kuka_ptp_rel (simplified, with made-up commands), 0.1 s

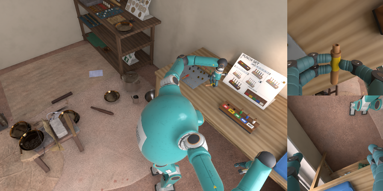R joints 121 120 -97 132 -71 93 125, 277 -403 238, 0 0 -100, 0 100 0, 126, tips 0 -75 146, 12 74 147, -12 74 147. L joints 60 72 -37 95 -97 102 -66, 471 376 128, -3 3 -100, -16 -99 -2, 12, tips 0 15 130, 12 -14 130, -12 -14 131. Torso joints 470. Base. Camera -319 -656 1306, 13 65 -75, 98 -19 0

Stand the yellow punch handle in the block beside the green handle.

R: PTP_REL {A1 -0.26, A2 -0.22, A3 -0.30, A4 -0.09, A5 -0.15, A6 -0.26, A7 -0.03}
L: PTP_REL {A1 3.13, A2 -0.32, A3 -3.37, A4 -0.13, A5 1.03, A6 -1.52, A7 -2.15}
L: GRIP(0.0)
L: SET_index({index_x 0.0, index_y -1.5, index_z 1.4})
SET_torso({t1 1.0})
